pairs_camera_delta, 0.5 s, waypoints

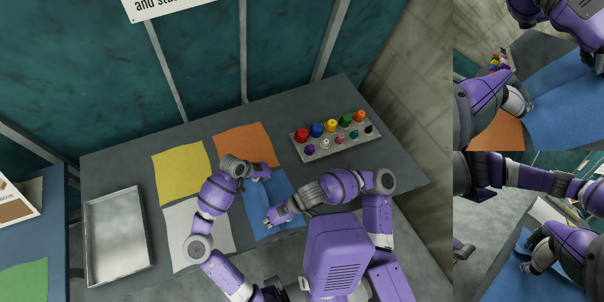R 195 275 930, 8 46 88, -95 30 -7, 34, tips 15 22 124, 24 71 125, 6 72 125, -10 40 66. L 140 122 993, 8 46 88, -95 30 -7, 0, tips 15 -43 122, 17 -57 123, 6 -45 62, -10 -44 55. Base. Camera 989, -8 -46 -88

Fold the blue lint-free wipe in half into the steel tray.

R: position x=+0 y=+3 z=+6 grip=+1 thumb thumb_x=+0 thumb_y=+0 thumb_z=+0 index index_x=+0 index_y=+0 index_z=+0 middle middle_x=+0 middle_y=-1 middle_z=+0 ring ring_x=+0 ring_y=+0 ring_z=+0 | L: thumb thumb_x=+4 thumb_y=-20 thumb_z=-9 index index_x=+4 index_y=+19 index_z=-9 middle middle_x=+0 middle_y=+0 middle_z=+0 ring ring_x=+0 ring_y=+0 ring_z=+0 | base forward=+0 left=+0 turn_left=+0.0
